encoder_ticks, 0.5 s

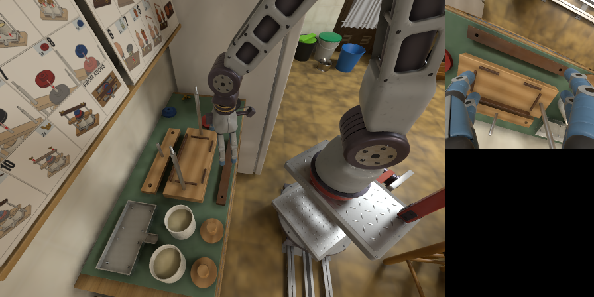R joints 45 12 135 -1 30 -118, 526 -269 176, 3 -4 -100, 29 96 -3, 126, tips 18 -73 147, 18 73 147, -18 73 147, -18 -73 147. Torso joints 454. Base. Camera 742 96 688, -31 -53 -79, -86 51 0
2561,2185,3584,2038,2392,710,126,18,-73,147,18,73,147,-18,73,147,-18,-73,147,454,0,0,2048

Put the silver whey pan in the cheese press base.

2373,2213,3514,2007,2391,1275,126,18,-73,147,18,73,147,-18,73,147,-18,-73,147,454,0,0,2048
